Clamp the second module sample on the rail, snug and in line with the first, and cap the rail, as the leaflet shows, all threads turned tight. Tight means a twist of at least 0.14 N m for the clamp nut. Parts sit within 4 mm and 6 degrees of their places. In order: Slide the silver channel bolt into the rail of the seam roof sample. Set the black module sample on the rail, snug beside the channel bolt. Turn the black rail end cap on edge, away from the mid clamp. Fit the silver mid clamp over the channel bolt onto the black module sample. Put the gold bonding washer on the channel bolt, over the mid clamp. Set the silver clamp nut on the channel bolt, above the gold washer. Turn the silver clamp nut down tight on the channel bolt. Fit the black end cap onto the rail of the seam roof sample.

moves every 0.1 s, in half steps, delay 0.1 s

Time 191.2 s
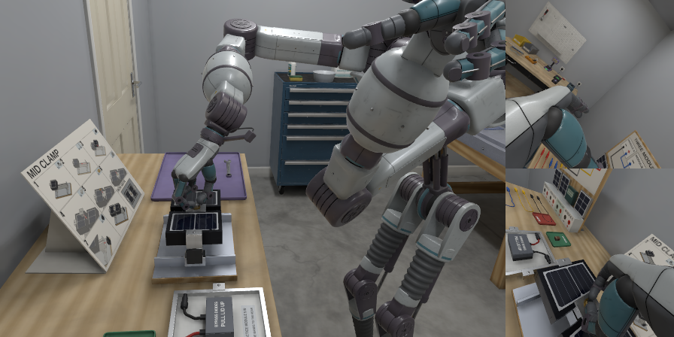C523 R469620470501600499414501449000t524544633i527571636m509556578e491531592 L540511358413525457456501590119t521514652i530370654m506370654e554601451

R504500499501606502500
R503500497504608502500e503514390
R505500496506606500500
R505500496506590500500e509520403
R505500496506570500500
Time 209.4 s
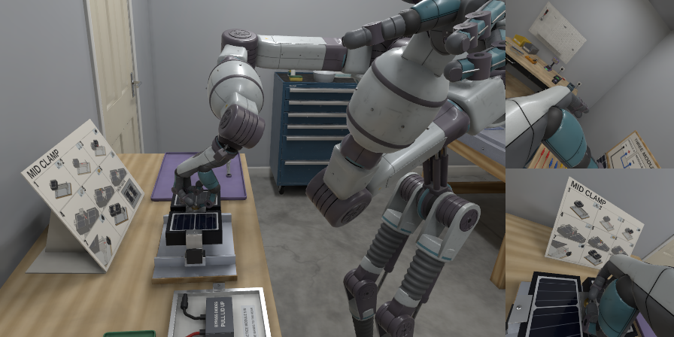C523 R469620470500600499412501547000t523543633i527572636m509554587e492536568 L540511358413525457456501590119t521514652i530370654m506370654e554601451

R502504499502524499500
R502504499502514499500
Rt504509497i502490495m500500499
hold
Rt504510496i502489494m500500498
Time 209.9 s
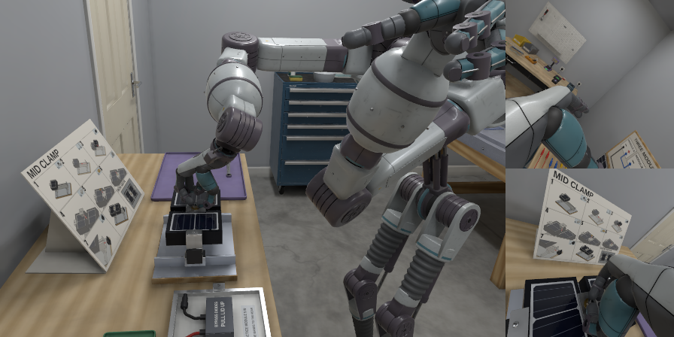C523 R469620470500600499417501556000t522543633i527572636m509554586e492538565 L540511358413525457456501590119t521514652i530370654m506370654e554601451

hold
Rt501504499i501495498m500500499
Rt499500500i501500500m500500501
Rt500499500i500501500
hold
Rt500498500i499501500
Rt500497500i499503500
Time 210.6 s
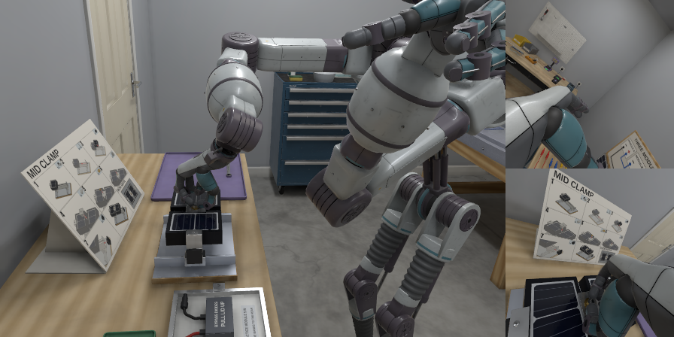C523 R469621470500600499417501556001t522542633i527573635m509554586e493538565 L540511358413525457456501590119t521514652i530370654m506370654e554601451

Rt500496500i499505501
Rt500498500
R500500500i499504501
Ri500503500m500500501
Rt501500500m500500502
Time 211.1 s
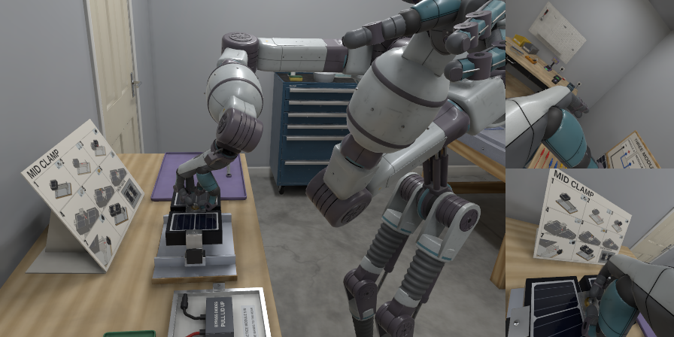C523 R469621470500600499417501556007t522539633i526578636m509554586e493538565 L541511358413525457456501590119t521514652i530370654m506370654e554601451

Ri500500499m500500502
Ri500499500m500500504
Rt501500501m500500504
Ri500499500m499500504
R500494500
R500488500
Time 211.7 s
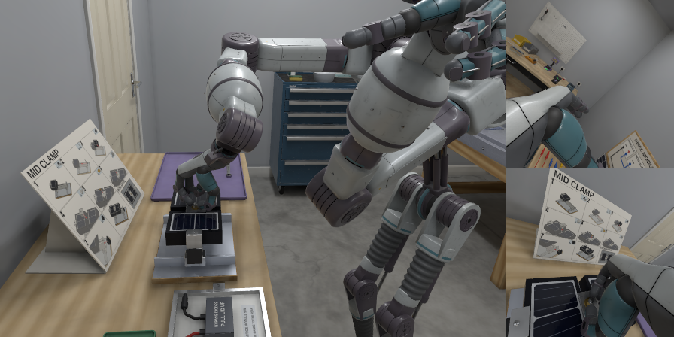C523 R469621470500600499417501556007t524539633i526578636m509554592e493538565 L541511358413525457456501590119t521514652i530370654m506370654e554601451

R500482500m500500501
R500482500
R501482502
R501482502e498484501
R500488500
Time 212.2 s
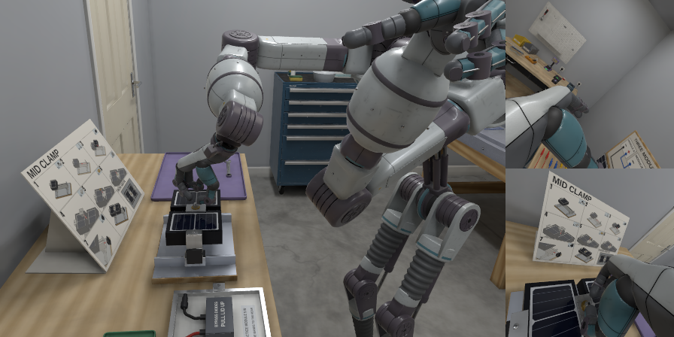C523 R469616470500600499417501556006t524539634i526578635m508554593e492535566 L540511358413525457456501590119t521514652i530370654m506370654e554601451

R500494500
hold
hold
hold
hold
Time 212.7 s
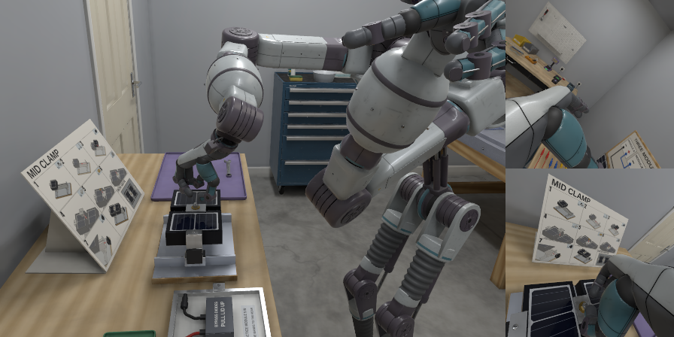C523 R470615470500600499417501556006t524539634i526578636m508554593e492534566 L540511358413525457456501590119t521514652i530370654m506370654e554601451

Ri500500501
Rt501495506i498507509
Rt500478517i496525518
Rt502459519i496542516
Rt498457512i498538508
Rt499470503i499527499
Rt497486499i500512498
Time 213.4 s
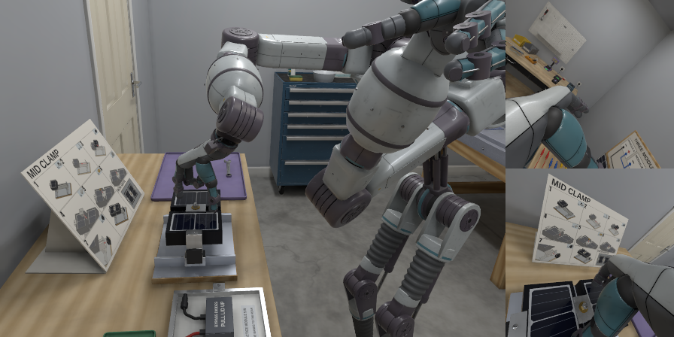C523 R470615470500600499417501556076t523493653i522625654m508554593e492534566 L540511358413525457456501590119t521514652i530370654m506370654e554601451

Rt498494499
hold
hold
R497486518495494504500t500505501i500497501
R493474541491490505500t500509501i500494502
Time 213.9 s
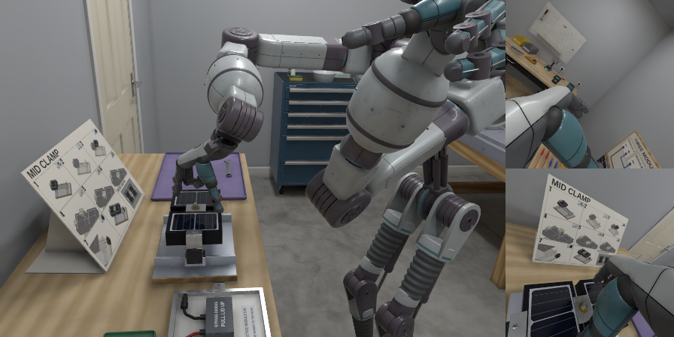C523 R469614471499600498417500555083t522488652i521629653m508554593e492534568 L540511357413525457456501590119t521514652i530370654m506370654e554601451

R486472573485484507500t500512501i500491502e493478609
R481484598484482509500t500512500i500490501e498484639
R477494612484482509500t500511500i500490500e504492652
R477502612487484506500t500511500i500490500e513502650
R477508609488486505500t500511500i500490500e521508645
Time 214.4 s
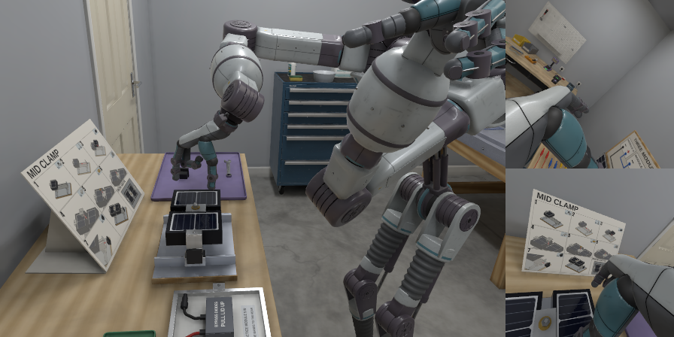C523 R465610495493599485409500542058t522506653i522614655m508554593e492531602 L540511358413525458456501590119t521514652i530370654m506370654e554602451

R475508606488488505500t500511500i500489500e532506641
R476514607490488503500t500510500i500489500e539512638
R475514609488488505500t500503500i500489500e548516636
R476518610488488505500t500502500i500496500e555518632
R475520609490490503500t500502500i500496500e561518627
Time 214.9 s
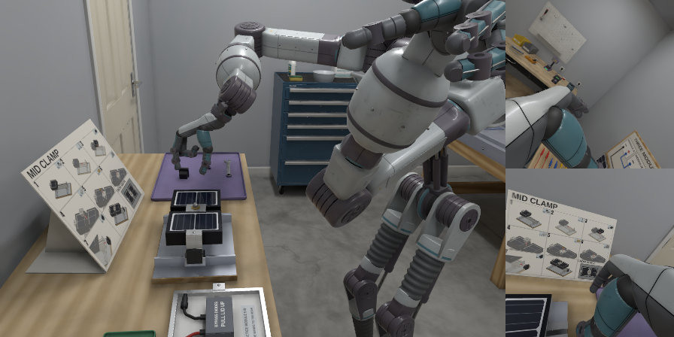C523 R458613522491596475405500531039t522517653i522598655m508554593e503534637 L540511358413525458456501590119t521514652i530370654m506370654e554601451

R475520606489490502500i500497500e569518620
R475520606489490502500t500510499i501488499m500500497e576518616
R476524607490488503500t500501500i500499500m500500501e581520610
R476526607490488503500m500500501e582518598
R473526607487490503500e584516589
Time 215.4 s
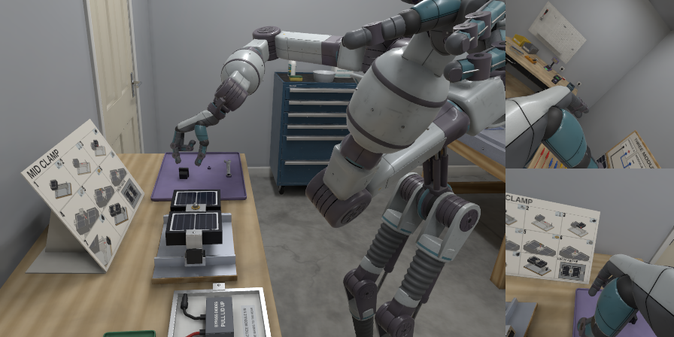C523 R452619549492593465402500521032t522521653i522594655m508554593e522539666 L541511358413525458456501590119t521514652i530370654m506370654e554601451

R472528606487490503500e583514582
R474532604487488503500e578512570
R475538603486486502500
R474538602483484502500
R475544597483484502500
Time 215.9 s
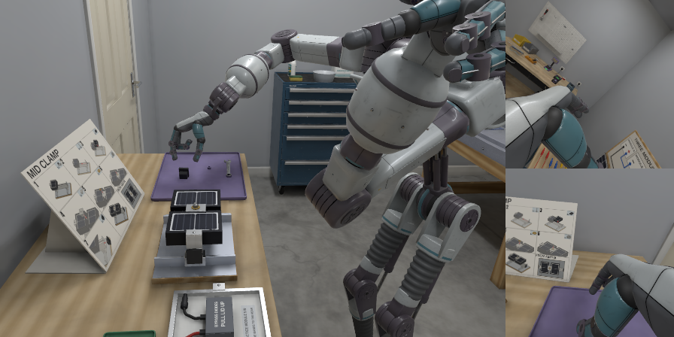C523 R445627575495588453400500510035t522520653i522596655m508554593e542542683 L541511358413525458456501590119t521514652i530370654m506370654e554601450

R480546578486486502500
R485540553489490502500
R491532529
R495522512
R497510503500500500500
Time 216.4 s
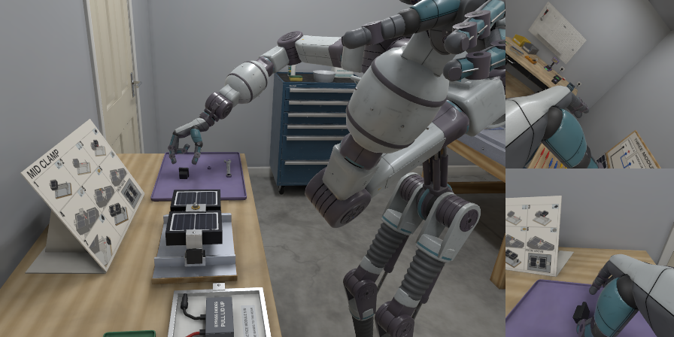C523 R442637588498584445400499502035t522520653i522596655m508554593e546544686 L540511358413525457456501590119t521514652i530370654m506370654e554601451

hold
hold
hold
R502512496
R501522492499500498500
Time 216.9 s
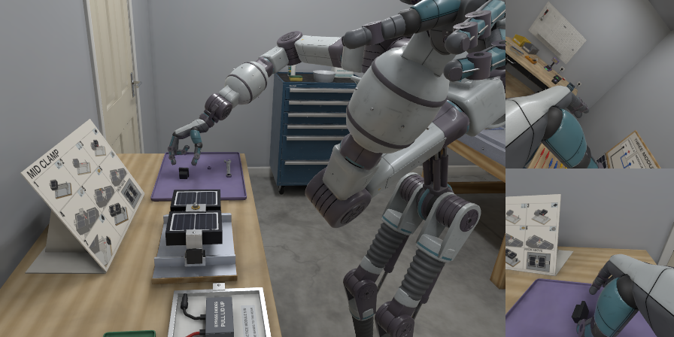C523 R442638588498584445400499502035t522520653i522596655m508554593e546544686 L541511358413525457456501590119t521514652i530370654m506370654e554601451

R499530490
R498528489
R501528489
R501526492
R499516496e487498490
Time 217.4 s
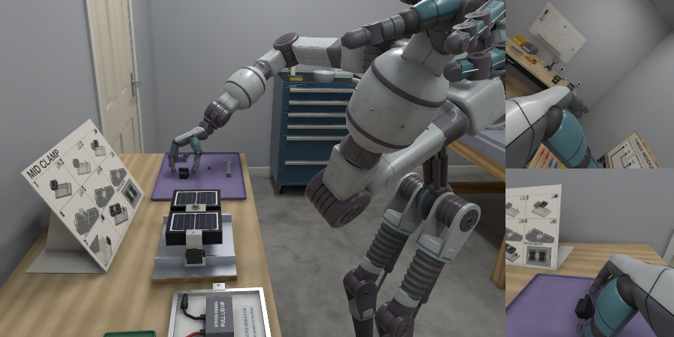C523 R442645585499583445400500502035t522520653i522596655m508554593e542546683 L540511358413525457456501590119t521514652i530370654m506370654e554601451

R499506498e492496494
hold
hold
Rt500502500i500498500
Rt499505500i500495500
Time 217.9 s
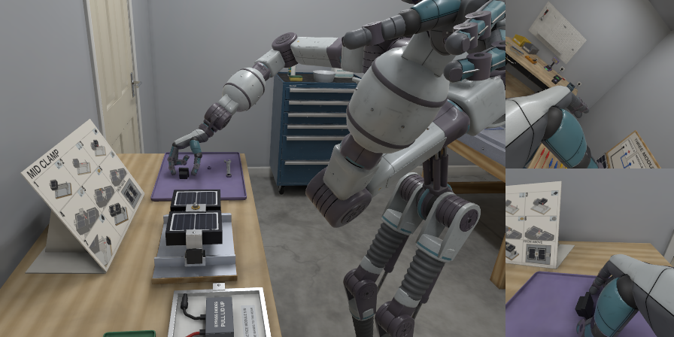C523 R442646585499583445400500502034t522520653i522596655m508554593e541546682 L540511358413525457456501590119t521514652i530370654m506370654e554601451

Ri500495500
Rt499505500i500494500
Rt500504500i500494500
Rt500504500i500494500
Rt501504500i501494500
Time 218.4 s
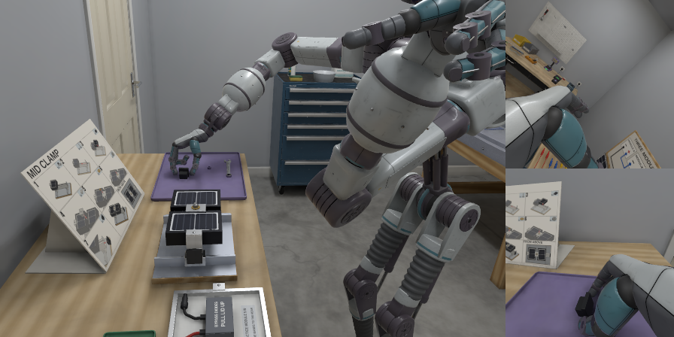C523 R442646585499583445400500502023t521527653i522587655m508554593e541546682 L540511358413525457456501590119t521514652i530370654m506370654e554601451

Rt500504500i501494500
Rt500504500i501494500
Rt500500499i500499500
Rt501508498i501491497m500500498
Rt501517496i502483495m500499496
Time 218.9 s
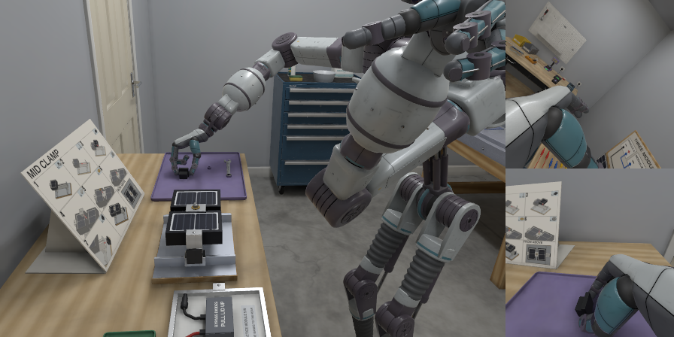C523 R442646585499583445400500502019t521529653i523582655m508554593e541546682 L540511358413525457456501590119t521514652i530370654m506370654e554601451

Rt502524494i503477493
Rm500500496
Rt503524494m500500496
Rm500500496
Rm500500496
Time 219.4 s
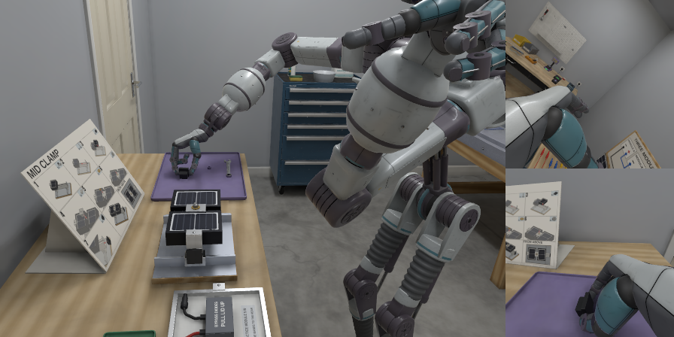C523 R442646585499583445400500502016t521531653i523581655m509554586e541546682 L540511358413525457456501590119t521514652i530370654m506370654e554601451

R500498500
R500492500i504478493m500500496
R502480499
R503454492497500500500m500500496
R507432481496498501500
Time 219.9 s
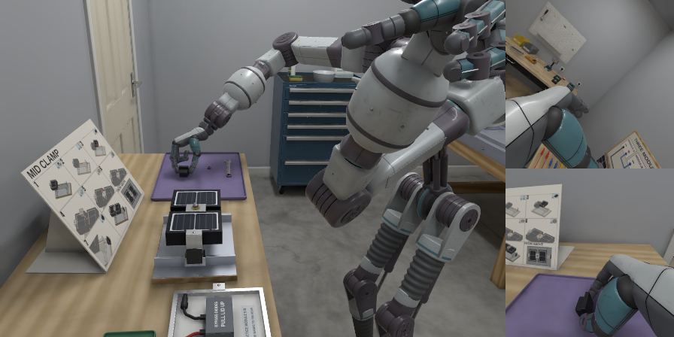C523 R442641584499583444400500502016t521531653i524581655m509554581e543545684 L540511358413525457456501590119t521514652i530370654m506370654e554601451

R516430454493496501500t503523494m500501498
R528442431492496499500
R534462410490496498500
R536478403492496499500
R538494399492496499500e464508473
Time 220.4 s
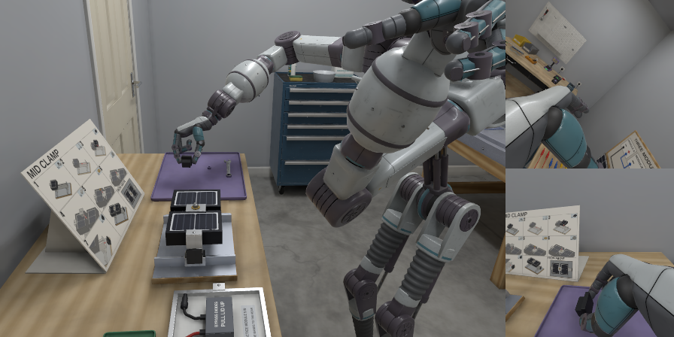C523 R449628566501579439400500499016t521531653i524581655m509555579e541544683 L541511358413525457456501590119t521514652i530370654m506370654e554601451

R538502399490496501500e457508468
R536506398490498501500
R536512398492498499500
R533512398492496499500
R532520399492496499500
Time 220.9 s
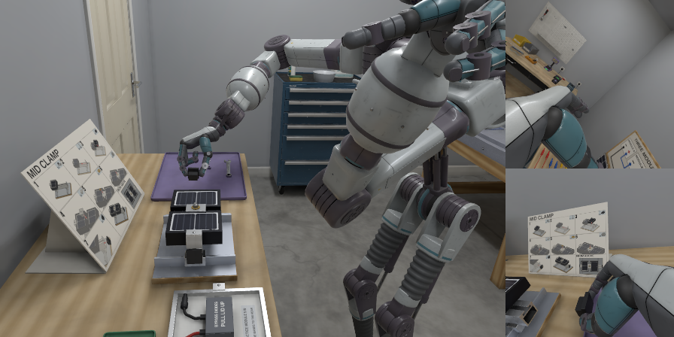C523 R458629539503574433400500496016t521531653i524581655m509555579e530549673 L541511358413525457456501590119t521514652i530370654m506370654e554601451

R530524400492496499500e451540442
R527524403493496501500e453538443
R517516430494498502500e467530455
R510512460
R502502480
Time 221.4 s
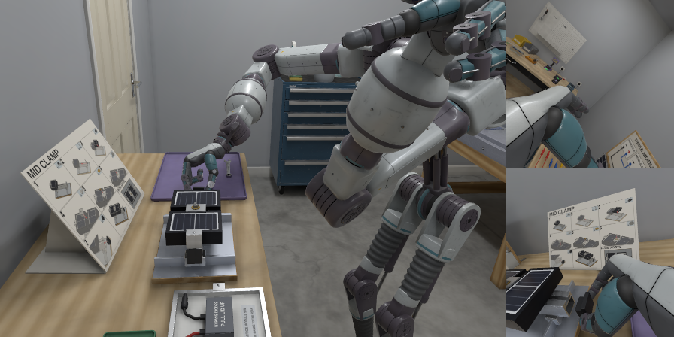C523 R464634519504571430400499494016t521531653i524581655m509555579e520558661 L540511357413525457456501590119t521514652i530370654m506370654e554601451

R501500489
R502500493
R500500494t504523494m500501499
R500500494
hold
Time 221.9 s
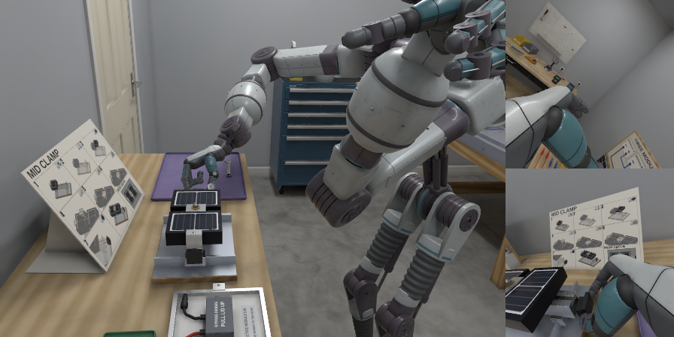C523 R464634516504571429400499494017t522531653i524581655m509556578e518558659 L540511358413525457456501590119t521514652i530370654m506370654e554601451

hold
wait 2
R499500498499500498500
R498502494497500497500
R498502491
R501502492
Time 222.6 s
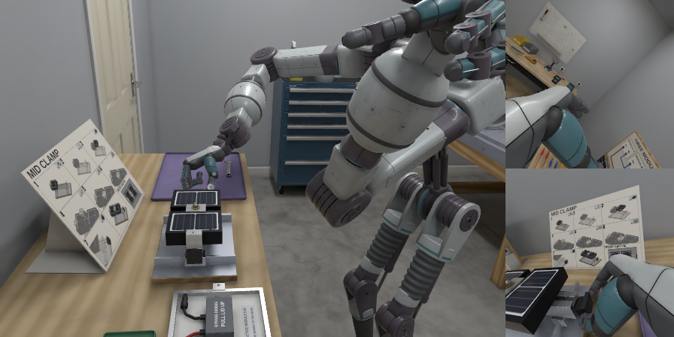C523 R464635515505570429400500494017t522531653i524581655m509556578e518559659 L540511358413525457456501590119t521514652i530370654m506370654e554601451

R502500490
R502500490
hold
hold
hold
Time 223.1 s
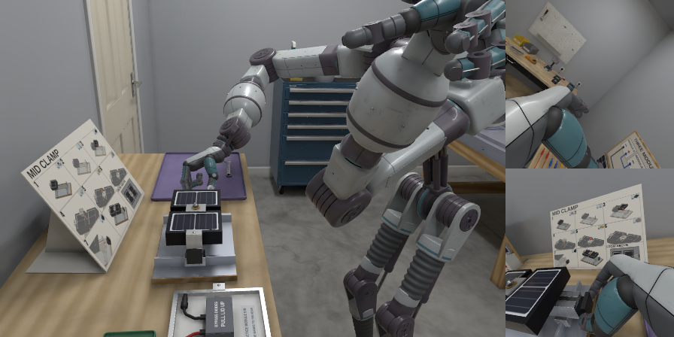C523 R464635514505570429400500494017t522531653i524581655m509556578e517559658 L540511358413525457456501590119t521514652i530370654m506370654e554601451

hold
R500500494
R502500490
R502500487
R501500489
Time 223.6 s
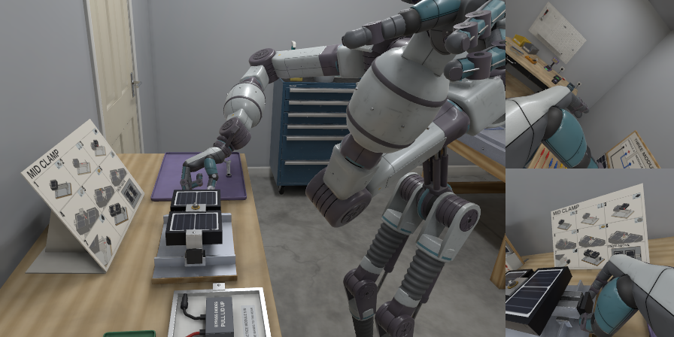C523 R464635512505570429400500494017t522531653i524581655m509556578e516560656 L540511358413525457456501590119t521514652i530370654m506370654e554601451

R501500492
R500500494
R500500494
R500500494
hold
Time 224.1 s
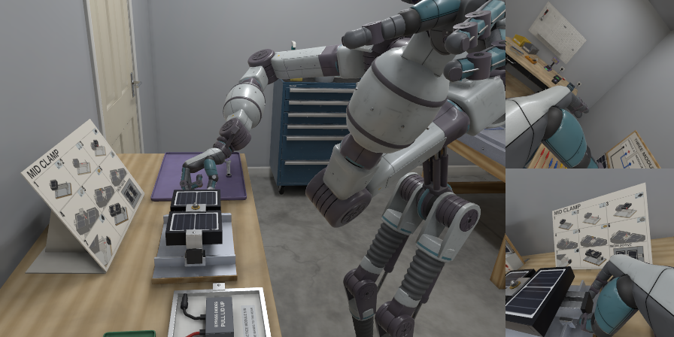C523 R464634511505570429400500494017t522531653i524581655m509556578e516560655 L540511358413525457456501590119t521514652i530370654m506370654e554601451

hold
Rt504517496i502483495
Rt501506499i500494499
Rt500499500i500501500
hold
Rt500499500
Ri500501500
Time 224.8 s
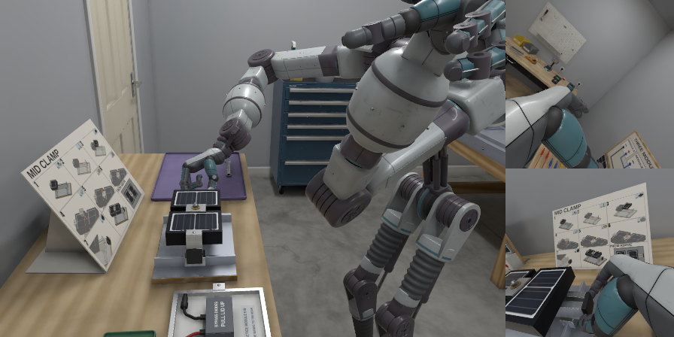C523 R464634510505570429400500494020t521529653i524583655m509556578e516561655 L540511358413525457456501590119t521514652i530370654m506370654e554601451

Rt501497500i500502500
Rt501493500i499509500m500499504
Rt500491500i498510500m500498508
Rt500495500m500499510
Rt500499500i499503500m500499509
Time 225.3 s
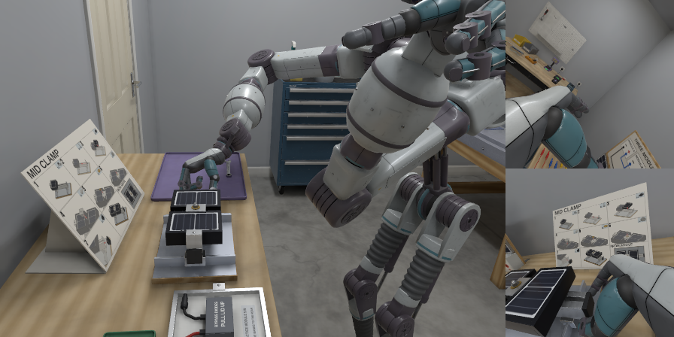C523 R465634510505570429400500494032t521521653i522593655m509554585e516561655 L540511358413525457456501590119t521514652i530370654m506370654e554601451

Rt500502500m500500507
R500498500
R500490503m500501502
R500482506
R501474510
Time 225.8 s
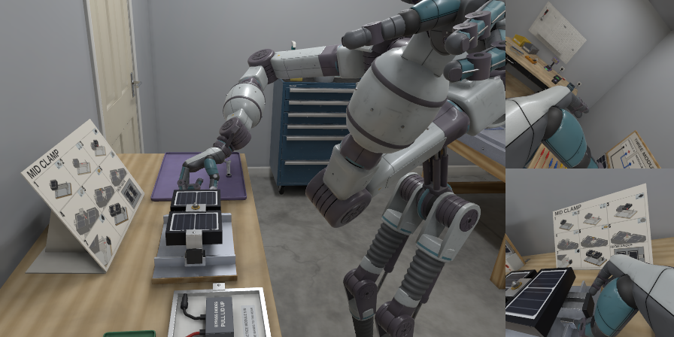C523 R465633511505570429400500494031t522523653i522594655m509554592e516560656 L540511358413525457456501590119t521514652i530370654m506370654e554601451

R505470512502500499500m500500501e503474510
R522462513506500500500e505466515
R540456510508500501500e507466518
R553452510508500501500e511470519
R556448510508500501500
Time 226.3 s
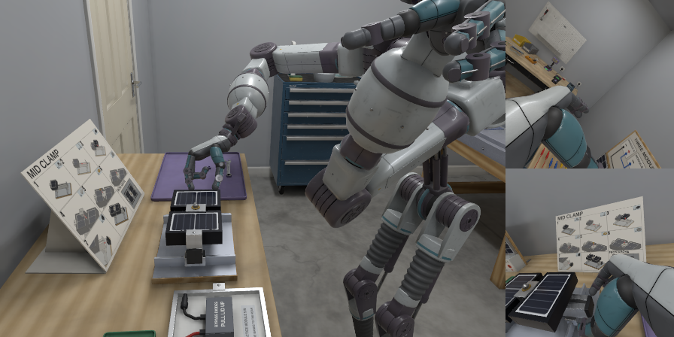C523 R472623514504573432400500494031t522523653i522594655m509554593e518552660 L540511358413525457456501590119t521514652i530370654m506370654e554601451

R556444513511498501500
R554442514511498501500
R551436514511500501500
R551436514510500499500e511466516
R551434514510500499500e510464515
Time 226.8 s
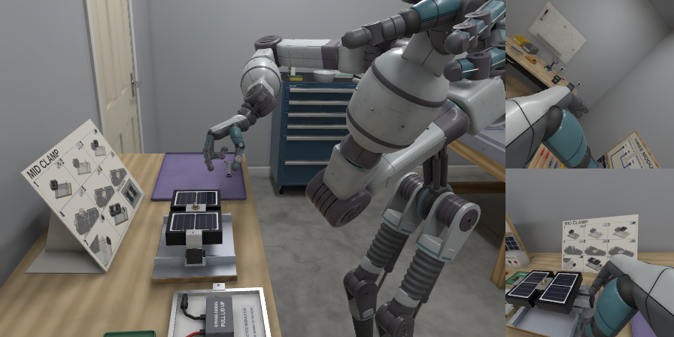C523 R486608518503579439400499494031t522523653i522594655m509554593e521545665 L540511358413525457456501590119t521514652i530370654m506370654e554601451

R547438512508498501500e510468512
R531460508506498500500
hold
hold
hold
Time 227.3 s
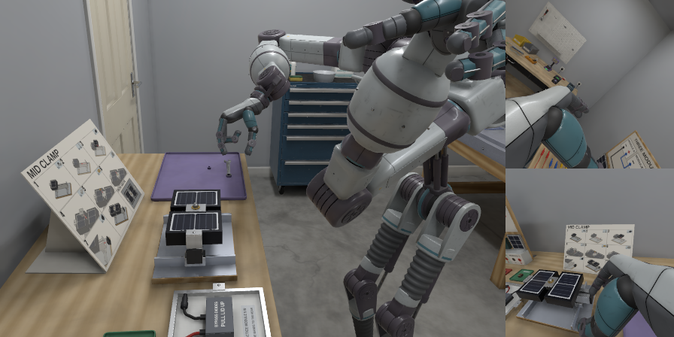C523 R493599520503581442400499494031t522523653i522594655m509554593e523541667 L541511358413525457456501590119t521514652i530370654m506370654e554601451

hold
hold
hold
hold
hold
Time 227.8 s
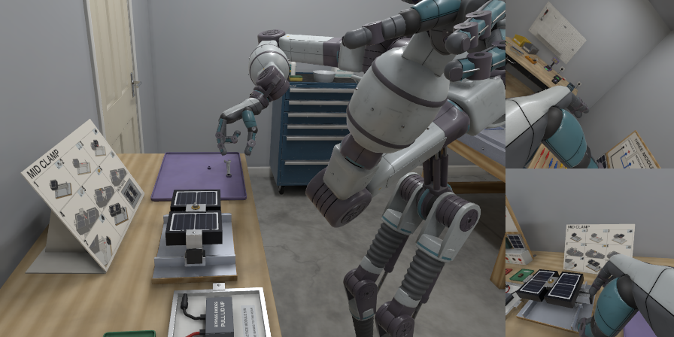C523 R493599520503581442400499494031t522523653i522594655m509554593e523541667 L541511358413525457456501590119t521514652i530370654m506370654e554601451

hold
hold
hold
hold
hold
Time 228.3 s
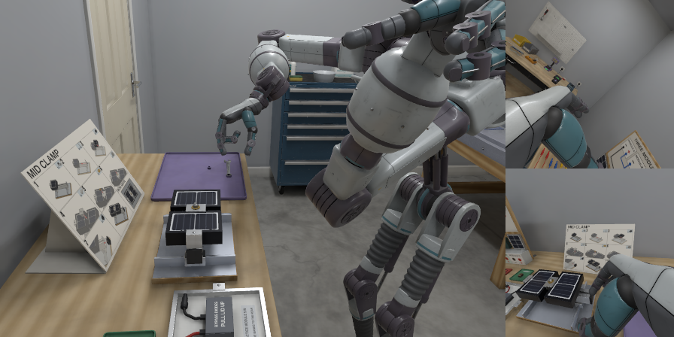C523 R493599520503581442400499494031t522523653i522594655m509554593e523541667 L540511358413525457456501590119t521514652i530370654m506370654e554601451

hold
hold
hold
hold
hold
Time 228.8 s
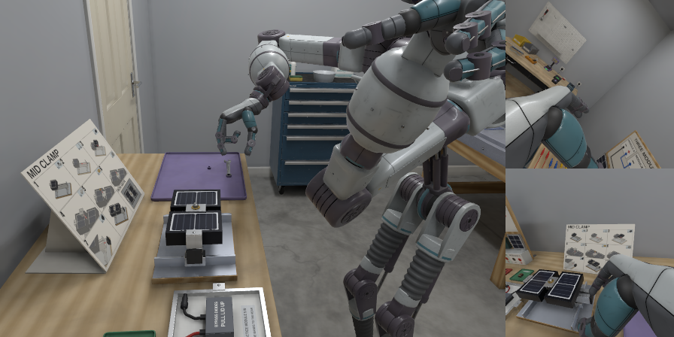C523 R493599520503581442400499494031t522523653i522594655m509554593e523541667 L541511358413525457456501590119t521514652i530370654m506370654e554601451

done
